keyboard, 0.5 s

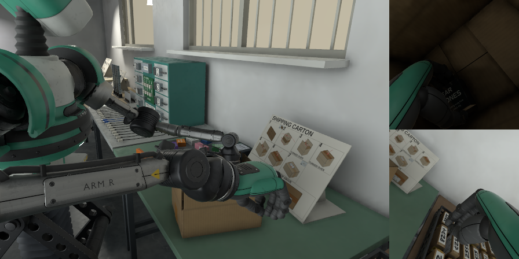R 124 285 409, 36 91 23, 77 -42 47, 0, tips 13 43 123, 22 50 125, 3 51 126, -13 51 122, -27 53 109. L 119 541 833, -9 93 36, -21 -38 90, 55, tips 15 -11 124, 21 -80 126, 4 -82 125, -13 -81 121, -27 -78 109. Base. Camera 574, 0 31 95, 100 -1 0

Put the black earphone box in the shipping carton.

L> z8 thumb 0 2 0 index 0 -6 0 middle 0 -1 0 ring 0 -1 0 little 0 -1 0
